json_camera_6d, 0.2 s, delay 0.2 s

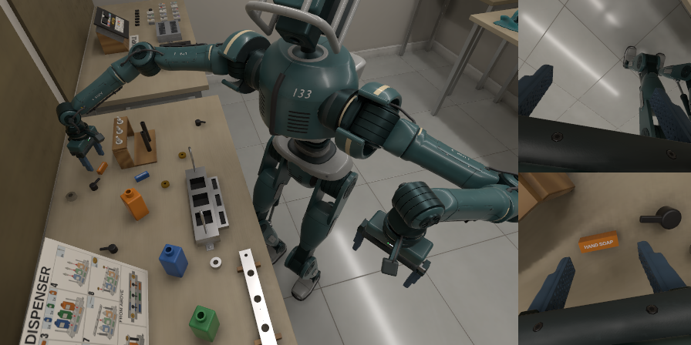R -603 -46 1139, 1 67 74, -13 74 -66, 72. L 262 191 660, 2 67 75, -72 -51 47, 110. Base. Camera 1687, -2 -67 -74
{"right": {"position": [-0.603, -0.046, 1.139], "rotation": [0.991, 0.091, -0.098, -0.133, 0.736, -0.664], "gripper": 0.072}, "left": {"position": [0.262, 0.191, 0.660], "rotation": [-0.695, 0.545, -0.468, -0.718, -0.509, 0.474], "gripper": 0.110}, "base": [0.000, 0.000, 0.000]}

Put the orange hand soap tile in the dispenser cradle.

{"right": {"position": [-0.602, -0.043, 1.144], "rotation": [0.990, 0.095, -0.101, -0.139, 0.735, -0.663], "gripper": 0.072}, "left": {"position": [0.263, 0.191, 0.660], "rotation": [-0.695, 0.545, -0.468, -0.718, -0.509, 0.474], "gripper": 0.110}, "base": [0.000, 0.000, 0.000]}
